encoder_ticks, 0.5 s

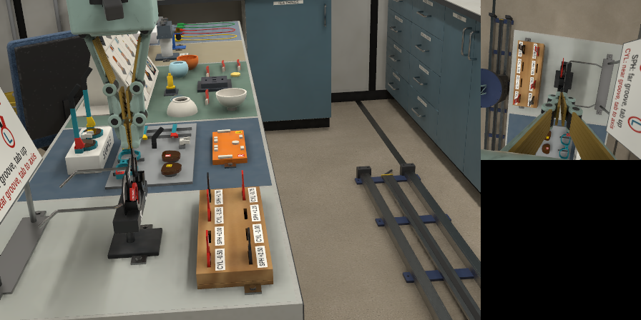R joints -16 49 70 0 61 106, 948 259 181, 0 0 -100, 100 0 0, 1. Torso joints 146. Camera 797 1207 512, -2 -92 -38, -100 4 -5
1869,2607,2841,2049,2746,3252,1,146

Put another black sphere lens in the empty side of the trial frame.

1868,2609,2843,2048,2739,3253,0,146
